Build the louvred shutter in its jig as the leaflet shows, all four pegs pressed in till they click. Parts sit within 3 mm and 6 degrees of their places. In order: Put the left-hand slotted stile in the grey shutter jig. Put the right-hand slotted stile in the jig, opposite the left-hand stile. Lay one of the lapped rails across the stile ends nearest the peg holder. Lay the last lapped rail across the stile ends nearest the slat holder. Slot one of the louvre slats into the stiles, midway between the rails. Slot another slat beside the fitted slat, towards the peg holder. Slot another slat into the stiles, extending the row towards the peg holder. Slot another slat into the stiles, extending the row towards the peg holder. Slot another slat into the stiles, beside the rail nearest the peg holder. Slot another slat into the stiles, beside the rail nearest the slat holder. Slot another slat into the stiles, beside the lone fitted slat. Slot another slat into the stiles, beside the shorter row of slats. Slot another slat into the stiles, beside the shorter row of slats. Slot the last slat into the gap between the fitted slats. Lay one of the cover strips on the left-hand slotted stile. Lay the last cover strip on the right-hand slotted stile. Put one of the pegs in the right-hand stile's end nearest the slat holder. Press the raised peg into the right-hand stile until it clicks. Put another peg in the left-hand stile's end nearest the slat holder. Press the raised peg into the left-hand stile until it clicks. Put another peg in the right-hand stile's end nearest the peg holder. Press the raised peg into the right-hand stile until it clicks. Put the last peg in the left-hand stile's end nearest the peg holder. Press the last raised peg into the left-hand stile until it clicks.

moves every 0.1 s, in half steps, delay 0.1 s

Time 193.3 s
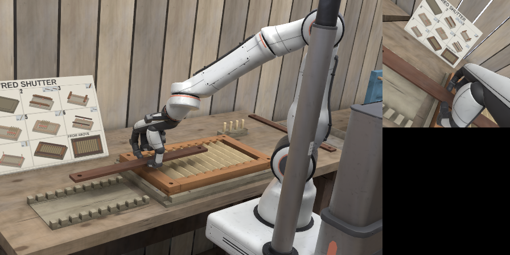C518 R482654611500600501435500576018t524539655i524594655m509564589r486561580l469560573e587529564

B499497500
B496489500
B492478500
B487467500
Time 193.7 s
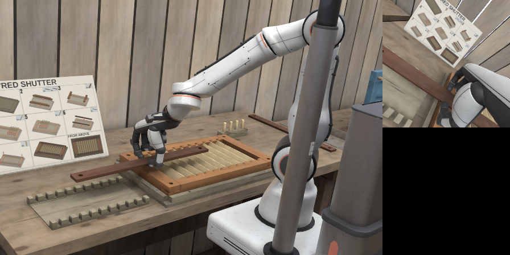C518 R483654611500600501435500576018t524539655i524594655m509564589r486561580l469560573e590529565

B484457499
B481449499
B479444500
B478442500
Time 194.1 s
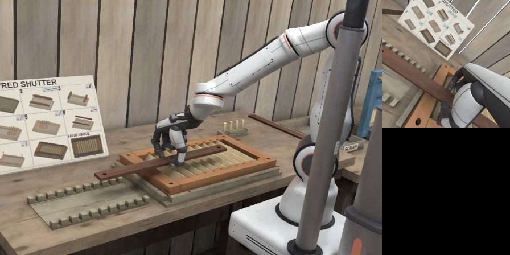C518 R502654618500600501435500576018t524539655i524594655m509564589r486561580l469560573e608529571

B477441499
B479444499
B480447500
B483453500
